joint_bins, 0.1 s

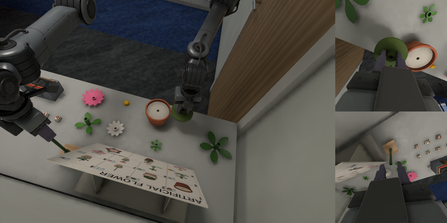R joints 3 0 14 97 -7 -100 26, 441 -329 237, 0 0 -100, -55 -84 0, 34. L joints -16 6 -28 98 19 -81 7, 291 120 122, 0 0 -100, -5 -100 0, 30. Torso joints 706. Base. Camera 671 -39 731, -52 13 -85, 7 99 11

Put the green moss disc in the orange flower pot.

128 128 128 128 128 128 128 93 133 128 114 124 134 127 136 0 128 128 128 128
